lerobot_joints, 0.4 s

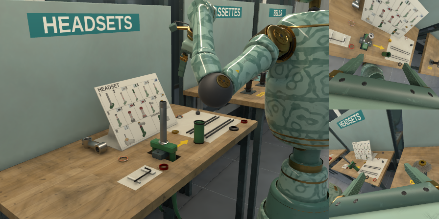R joints 9 60 37 100 -100 104 -68, 425 -441 1213, 59 70 -40, 74 -67 -9, 110. L joints -30 63 79 144 -124 128 13, 273 393 1183, 48 -16 -86, 34 -87 35, 110. Torso joints 381. Base. Camera -546 1062 1349, 79 -54 -30, -57 -82 -1
{"right_j1.pos": 8.9, "right_j2.pos": 59.5, "right_j3.pos": 37.1, "right_j4.pos": 100.4, "right_j5.pos": -100.4, "right_j6.pos": 103.9, "right_j7.pos": -68.4, "right_grip.pos": 100, "left_j1.pos": -29.9, "left_j2.pos": 63.3, "left_j3.pos": 79.3, "left_j4.pos": 143.8, "left_j5.pos": -123.8, "left_j6.pos": 127.6, "left_j7.pos": 13.3, "left_grip.pos": 100, "t1.pos": 381.2, "forward.pos": 0.0, "left.pos": 0.0, "turn_left.pos": 0.0}

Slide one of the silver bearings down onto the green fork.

{"right_j1.pos": 9.0, "right_j2.pos": 59.5, "right_j3.pos": 36.8, "right_j4.pos": 100.4, "right_j5.pos": -100.4, "right_j6.pos": 103.8, "right_j7.pos": -68.3, "right_grip.pos": 100, "left_j1.pos": -29.9, "left_j2.pos": 63.4, "left_j3.pos": 79.1, "left_j4.pos": 143.7, "left_j5.pos": -123.9, "left_j6.pos": 127.4, "left_j7.pos": 13.3, "left_grip.pos": 100, "t1.pos": 381.2, "forward.pos": 0.6, "left.pos": 0.0, "turn_left.pos": 0.8}
